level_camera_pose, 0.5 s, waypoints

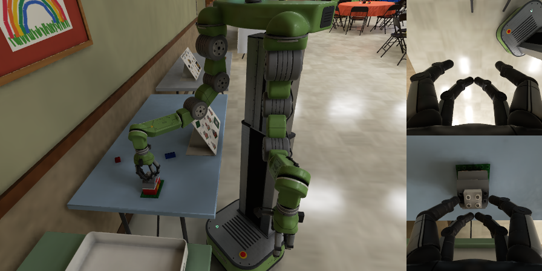R -322 809 906, 0 100 0, 99 0 -11, 53, tips 18 -34 147, 18 34 147, -18 8 147, -18 -8 147. L 205 704 460, -1 100 0, 18 0 98, 76, tips 18 46 147, 18 -46 146, -18 -8 147, -18 8 147. Base. Camera 1680, -3 54 84, 100 6 0
R419702477500600500599500489053t500500500i500500500m500500500r500500500 L551676365499600500518500598076t500500500i500500500m500500500r500500500 B500500500

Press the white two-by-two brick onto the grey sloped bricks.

R425686481500600500599500489072t500490500i500510500m500536500r500464500 Li500500501
